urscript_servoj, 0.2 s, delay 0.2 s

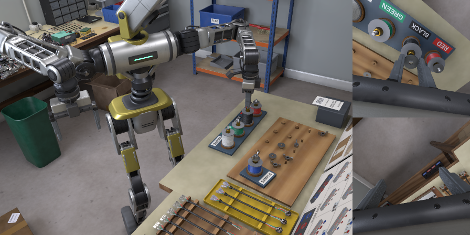R joints -13 127 21 118 -56 78 -145, 352 -305 291, 0 0 -100, 0 100 0, 110. L joints 107 107 -113 133 -98 88 -103, 253 401 127, 0 0 -100, -76 65 0, 27. Torso joints 420. Base. Camera 1229 -304 868, -77 29 -56, 39 92 -7
servoj([-0.2319, 2.2189, 0.3701, 2.0532, -0.9712, 1.3553, -2.5271]) # right
rq_move(0) # right
servoj([1.8662, 1.8644, -1.9699, 2.3144, -1.7141, 1.5443, -1.8042]) # left
rq_move(193) # left
set_torso([0.420])
set_base([0.000, 0.000, 0.0000])

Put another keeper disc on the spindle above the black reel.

servoj([1.8460, 1.8604, -1.9922, 2.3114, -1.7372, 1.5097, -1.8005]) # left
rq_move(255) # left
set_base([0.000, 0.000, -0.0001])
